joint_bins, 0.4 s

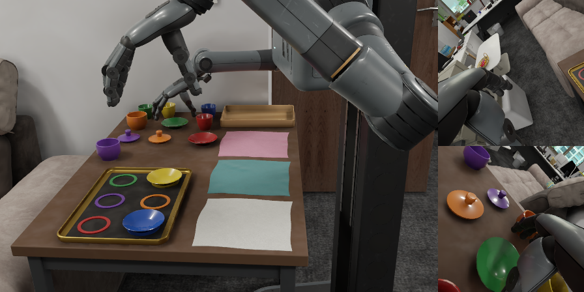R joints -30 39 14 119 45 -51 -8, 405 -469 41, 6 -5 -100, 99 11 5, 96, tips 17 -19 118, 30 113 120, 6 114 121, -19 114 118. L joints -11 67 47 132 78 -97 21, 415 442 389, 0 0 -100, -100 0 0, 96, tips 17 13 122, 29 -106 123, 6 -107 125, -18 -107 121. Torso joints 659. Base. Camera 377 1150 584, -7 -92 -38, -99 9 -4

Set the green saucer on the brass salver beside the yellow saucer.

130 126 122 121 124 133 126 255 128 128 128 128 128 128 128 128 128 128 128 128 128 128 128 128 128 128 128 255 128 128 128 128 128 128 128 128 128 128 128 128 128 128 128 128
